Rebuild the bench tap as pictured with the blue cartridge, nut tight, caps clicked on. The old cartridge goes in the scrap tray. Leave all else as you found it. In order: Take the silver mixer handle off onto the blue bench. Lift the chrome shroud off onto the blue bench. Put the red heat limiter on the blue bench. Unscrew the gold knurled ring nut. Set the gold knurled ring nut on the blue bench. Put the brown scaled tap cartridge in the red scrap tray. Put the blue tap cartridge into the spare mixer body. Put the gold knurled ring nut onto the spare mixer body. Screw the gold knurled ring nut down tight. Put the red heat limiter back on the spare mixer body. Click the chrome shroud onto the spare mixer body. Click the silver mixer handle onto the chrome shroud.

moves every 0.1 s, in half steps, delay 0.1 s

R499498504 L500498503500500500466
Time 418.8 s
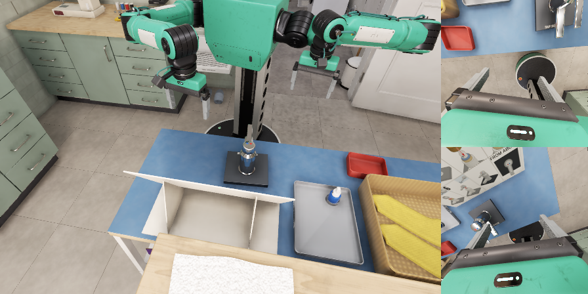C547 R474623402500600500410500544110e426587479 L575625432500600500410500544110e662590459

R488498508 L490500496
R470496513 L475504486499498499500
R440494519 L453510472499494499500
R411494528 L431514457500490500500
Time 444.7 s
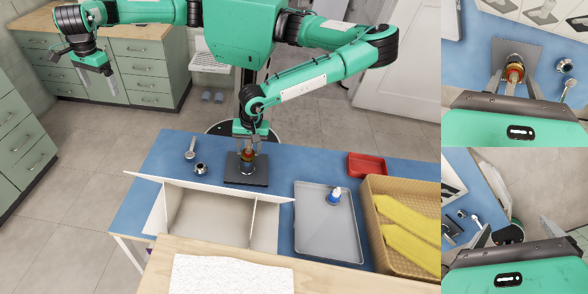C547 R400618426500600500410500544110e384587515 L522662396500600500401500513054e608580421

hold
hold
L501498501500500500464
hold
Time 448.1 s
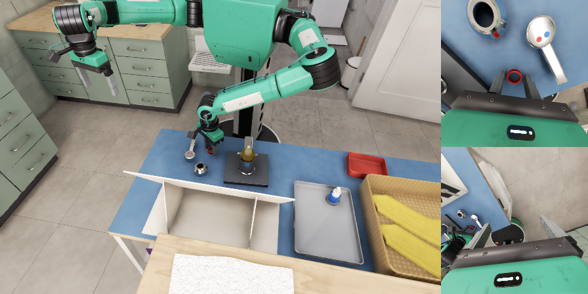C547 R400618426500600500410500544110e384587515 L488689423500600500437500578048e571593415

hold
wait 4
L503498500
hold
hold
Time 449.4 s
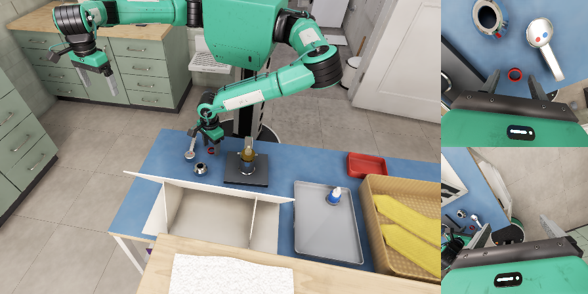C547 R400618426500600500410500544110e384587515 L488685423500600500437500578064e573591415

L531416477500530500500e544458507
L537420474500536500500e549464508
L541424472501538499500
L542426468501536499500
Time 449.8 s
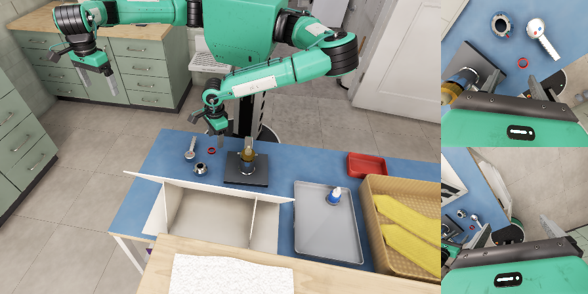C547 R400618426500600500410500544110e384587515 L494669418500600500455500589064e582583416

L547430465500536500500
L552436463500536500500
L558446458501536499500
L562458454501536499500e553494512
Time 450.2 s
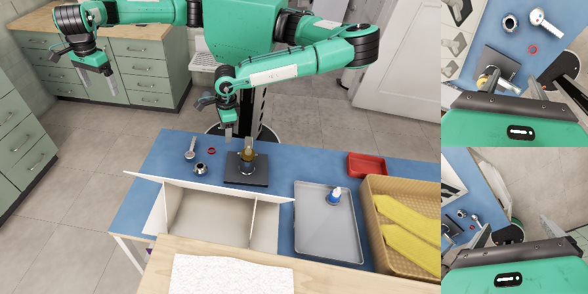C547 R400618426500600500410500544110e384587515 L504654411499600500481500598064e595579419

L565474451499536499500
L564488452499534499500
L552508463500524500500
L535520475500514500500
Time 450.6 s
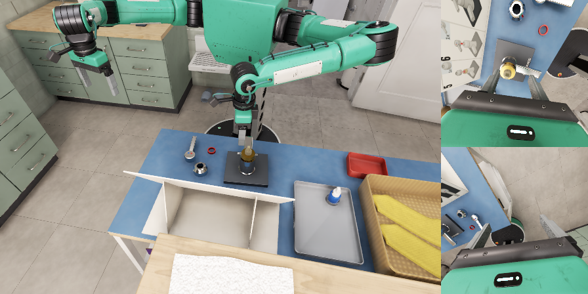C547 R400618426500600500410500544110e384587515 L517648400500600500508500600064e607579421

L518518489
L507512498499502499500
L501508501
L500504503
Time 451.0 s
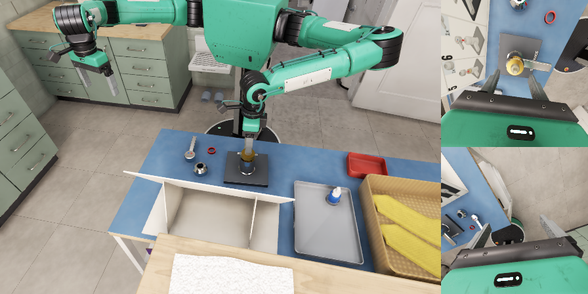C547 R400618426500600500410500544110e384587515 L522651396500600500514500599064e611582422

hold
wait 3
L500498503
L499498504
hold
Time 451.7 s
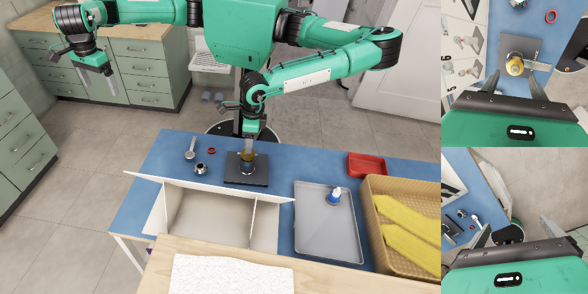C547 R400618426500600500410500544110e384587515 L522652396500600500514500599064e611583422

hold
hold
L501518501e493506496
L501540501e490512494
L500554503
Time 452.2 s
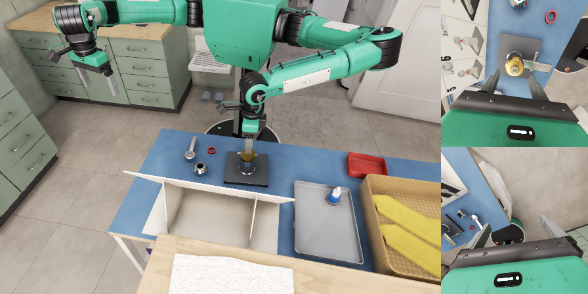C547 R400618426500600500410500544110e384587515 L522654396500600500514500599064e611583422

L500554503
L500542503
L501524501
hold
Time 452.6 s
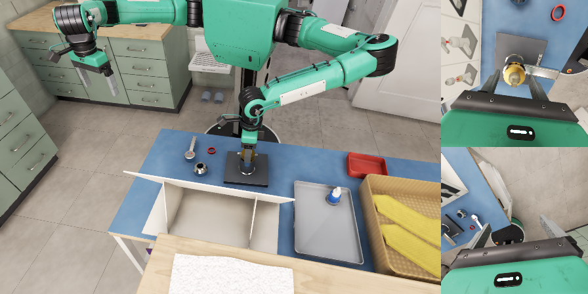C547 R400618426500600500410500544110e384587515 L522665396500600500514500599064e609587420

L500500503
hold
hold
L501498501500500500469
hold
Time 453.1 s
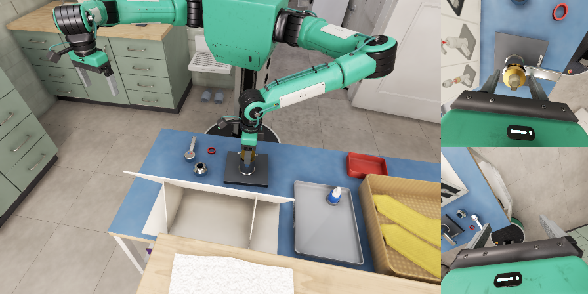C547 R400618426500600500410500544110e384587515 L522666396500600500514500599064e609588420

hold
hold
hold
hold
L499498501500486500500
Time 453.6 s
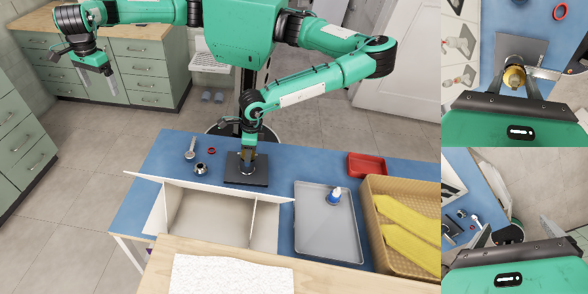C547 R400618426500600500410500544110e384587515 L522666396500600500514500599048e609588420

L499498501500464500500e491496498
L500498503500434500500
L500498503500408500500e493494499
L500498503499394501500
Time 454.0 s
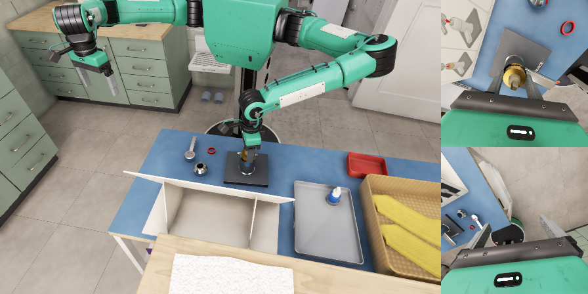C547 R400618426500600500410500544110e384586515 L522666396500600500479500598048e609587420

L500498503499392501500e494490500
L500498503499394501500
L500498503500394500500e490490499
L500498503500392500500
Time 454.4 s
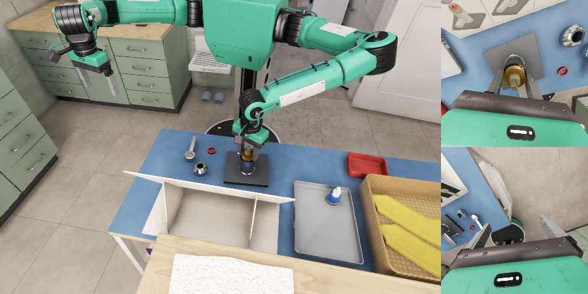C547 R400618426500600500410500544110e384587515 L522666396500600500416500554048e609585420

L500498503500392500500e490490499
L500496503497392500500
L499496501497392500500e490490499
L499494501500394500500
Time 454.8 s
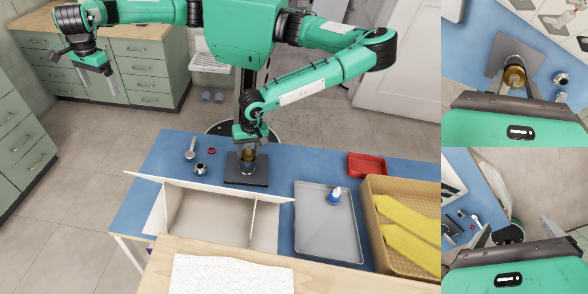C547 R400618426500600500410500544110e384586515 L522666396500600500403500477048e608583421

L499492501499394501500e489486501
L499492501499392501500e490482502
L499490501499394501500e490482502
L499490501499408501500
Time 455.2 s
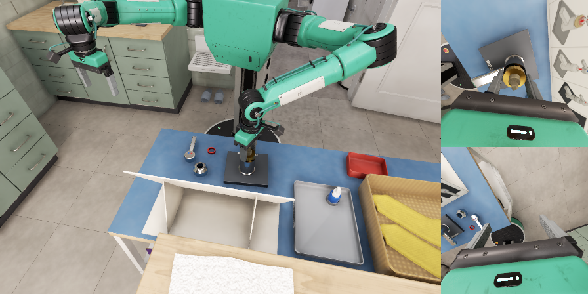C547 R400618426500600500410500544110e384587515 L522666396500600501449501414048e606580421

L499490501497428500500
L499490501497458500500
hold
hold
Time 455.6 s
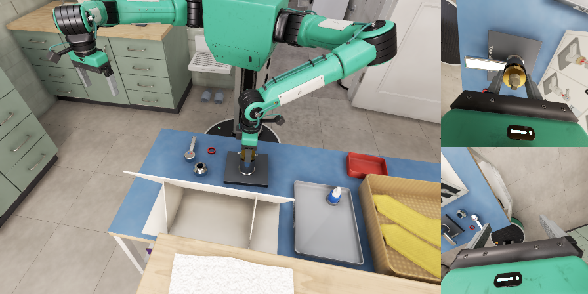C547 R400618426500600500410500544110e384587515 L522666396500600501490501401048e606578421

hold
L499490501499500501515
hold
hold
